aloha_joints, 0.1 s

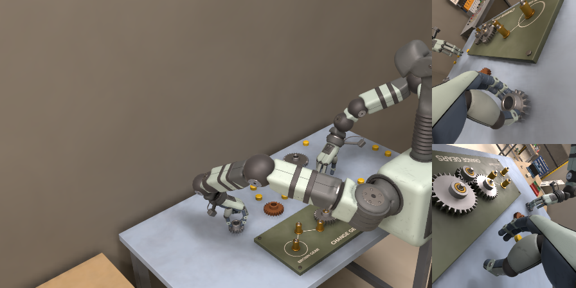R joints 116 37 51 106 25 -28 -105, 450 -83 70, 0 2 -100, -6 100 2, 45, tips 13 10 104, 20 68 105, 6 68 105, -8 34 55. L joints 112 31 14 64 -6 -73 -127, 516 299 30, 0 0 -100, 41 91 0, 25, tips 13 -21 104, 20 -58 105, 5 -58 105, -8 -34 52. Torso joints 728. Base. Camera -586 1197 1209, 68 -52 -52, -63 -77 -6
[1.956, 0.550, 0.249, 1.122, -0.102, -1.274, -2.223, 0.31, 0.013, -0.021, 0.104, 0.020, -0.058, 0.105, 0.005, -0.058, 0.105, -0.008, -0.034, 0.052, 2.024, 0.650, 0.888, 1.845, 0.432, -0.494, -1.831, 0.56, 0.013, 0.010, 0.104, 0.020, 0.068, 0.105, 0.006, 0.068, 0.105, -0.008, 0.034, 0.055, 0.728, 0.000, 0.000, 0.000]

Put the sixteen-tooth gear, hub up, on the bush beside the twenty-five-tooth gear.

[2.037, 0.553, 0.221, 1.213, -0.094, -1.251, -2.211, 0.12, 0.014, -0.036, 0.100, 0.019, -0.049, 0.103, 0.005, -0.051, 0.103, -0.008, -0.034, 0.051, 1.990, 0.604, 0.873, 1.649, 0.421, -0.557, -1.803, 0.56, 0.013, 0.011, 0.104, 0.020, 0.068, 0.105, 0.006, 0.069, 0.105, -0.009, 0.034, 0.055, 0.728, 0.000, 0.000, 0.000]
